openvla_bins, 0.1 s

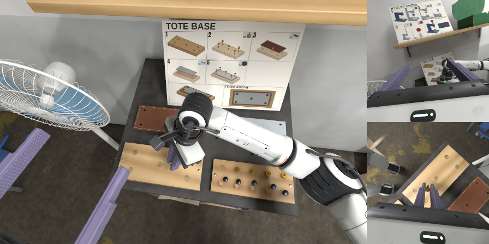R -32 127 620, -22 57 79, -44 -78 45, 15. L -148 49 285, 40 -82 42, 92 36 -17, 128. Base. Camera 691, -8 -42 -90

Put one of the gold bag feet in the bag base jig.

128 128 128 121 115 130 0 128 128 128 128 128 128 255 128 128 128
